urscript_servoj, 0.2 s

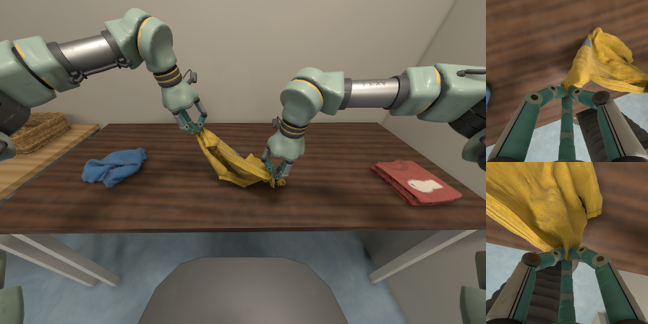R joints 116 32 -103 110 -101 92 -22, 465 -99 951, 10 10 -99, -32 -94 -13, 2, tips 0 -10 146, 9 6 146, -6 3 148. L joints 116 33 -96 85 -105 102 -57, 574 151 1041, 22 -17 -96, 18 -96 21, 1, tips 0 9 146, 7 -5 146, -7 -4 147. Torso joints 247. Base. Head 0 40. Camera 111 0 1292, 76 0 -65, 0 -100 0
servoj([2.0162, 0.5531, -1.7927, 1.9278, -1.7644, 1.6004, -0.3904]) # right
rq_move(251) # right
set_thumb([0.000, -0.010, 0.146]) # right
set_index([0.009, 0.006, 0.146]) # right
set_middle([-0.006, 0.003, 0.148]) # right
servoj([2.0274, 0.5760, -1.6748, 1.4877, -1.8273, 1.7795, -0.9985]) # left
rq_move(254) # left
set_thumb([0.000, 0.009, 0.146]) # left
set_index([0.007, -0.005, 0.146]) # left
set_middle([-0.007, -0.004, 0.147]) # left
set_torso([0.247])
set_base([0.000, 0.000, 0.0000])
set_head([0.0005, 0.6994])

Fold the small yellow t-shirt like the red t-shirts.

servoj([2.1075, 0.6180, -1.7720, 1.9240, -1.7121, 1.6521, -0.5978]) # right
rq_move(177) # right
set_thumb([0.000, 0.021, 0.123]) # right
set_index([-0.028, -0.016, 0.111]) # right
set_middle([0.031, -0.018, 0.108]) # right
servoj([2.1203, 0.5825, -1.6654, 1.5050, -1.8020, 1.8582, -1.0037]) # left
rq_move(178) # left
set_thumb([0.000, -0.022, 0.124]) # left
set_index([-0.027, 0.015, 0.111]) # left
set_middle([0.031, 0.018, 0.108]) # left
set_base([0.000, 0.000, -0.0001])
